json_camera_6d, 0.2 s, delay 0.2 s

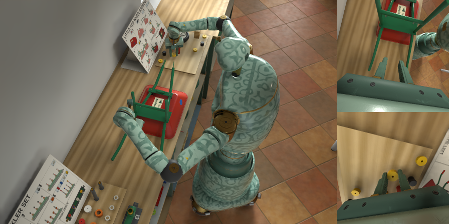R 34 -373 2157, -1 59 80, -99 12 -9, 28. L -154 69 1571, 13 22 97, 95 25 -18, 30. Base. Camera 2391, 0 -59 -80
{"right": {"position": [0.034, -0.373, 2.157], "rotation": [0.152, 0.795, -0.587, -0.988, 0.119, -0.095], "gripper": 0.028}, "left": {"position": [-0.154, 0.069, 1.571], "rotation": [0.278, -0.944, 0.175, 0.952, 0.246, -0.183], "gripper": 0.030}, "base": [0.000, 0.000, 0.000]}

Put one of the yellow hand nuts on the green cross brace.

{"right": {"position": [-0.044, -0.365, 2.081], "rotation": [0.324, 0.758, -0.566, -0.946, 0.259, -0.194], "gripper": 0.000}, "left": {"position": [-0.154, 0.069, 1.571], "rotation": [0.278, -0.944, 0.175, 0.952, 0.246, -0.183], "gripper": 0.030}, "base": [0.000, 0.000, 0.000]}
